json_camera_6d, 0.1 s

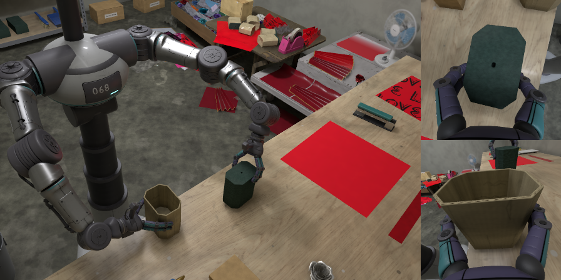R -133 183 920, 74 -19 65, 63 56 -55, 83, tips 0 -54 94, 8 53 94, -8 53 95. L 94 92 988, -29 94 18, -78 -34 53, 59, tips 0 38 96, 8 -32 97, -8 -33 97. Camera 827, 7 -74 -67
{"right": {"position": [-0.133, 0.183, 0.920], "rotation": [0.255, -0.809, -0.530, 0.627, 0.556, -0.546], "gripper": 0.083, "thumb": [0.000, -0.054, 0.094], "index": [0.008, 0.053, 0.094], "middle": [-0.008, 0.053, 0.095]}, "left": {"position": [0.094, 0.092, 0.988], "rotation": [-0.559, -0.020, -0.829, -0.776, -0.341, 0.531], "gripper": 0.059, "thumb": [0.000, 0.038, 0.096], "index": [0.008, -0.032, 0.097], "middle": [-0.008, -0.033, 0.097]}}

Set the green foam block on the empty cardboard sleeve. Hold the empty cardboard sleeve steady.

{"right": {"position": [-0.133, 0.183, 0.920], "rotation": [0.254, -0.809, -0.530, 0.627, 0.555, -0.547], "gripper": 0.081, "thumb": [0.000, -0.051, 0.095], "index": [0.008, 0.050, 0.096], "middle": [-0.008, 0.050, 0.096]}, "left": {"position": [0.095, 0.065, 0.962], "rotation": [-0.553, -0.016, -0.833, -0.781, -0.337, 0.526], "gripper": 0.044, "thumb": [0.000, 0.033, 0.097], "index": [0.008, -0.029, 0.097], "middle": [-0.008, -0.029, 0.097]}}
